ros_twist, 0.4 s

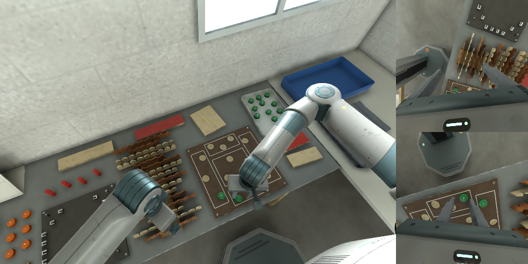R 394 66 43, 1 0 -100, 43 90 1, 44. L 404 361 217, 0 0 -100, 90 43 0, 128. Base. Camera 245 292 880, 50 -19 -85, -41 -91 -3

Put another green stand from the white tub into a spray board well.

right_twist: {linear: {x: 0.116, y: -0.186, z: 0.020}, angular: {x: 0.00, y: 0.00, z: 0.11}}
right_gripper: {position: 0.045}
left_twist: {linear: {x: 0.000, y: -0.001, z: 0.000}, angular: {x: 0.00, y: 0.00, z: 0.00}}
left_gripper: {position: 0.128}
cmd_vel: {linear: {x: 0.000, y: 0.000}, angular: {z: 0.000}}
